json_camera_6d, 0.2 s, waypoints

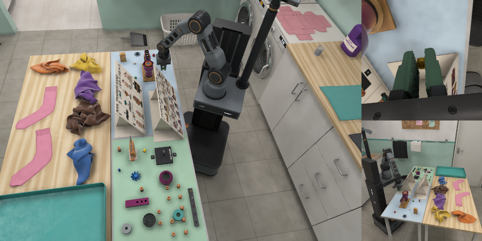R -122 -370 1709, -8 55 83, 99 -8 15, 12. Base. Camera 1347, 7 -56 -83
{"arm": {"position": [-0.122, -0.370, 1.709], "rotation": [-0.147, -0.829, 0.539, 0.986, -0.078, 0.148], "gripper": 0.012}, "base": [0.000, 0.000, 0.000]}

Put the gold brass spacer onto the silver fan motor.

{"arm": {"position": [-0.166, -0.407, 1.679], "rotation": [-0.151, -0.828, 0.539, 0.985, -0.082, 0.150], "gripper": 0.007}, "base": [0.000, 0.000, 0.000]}
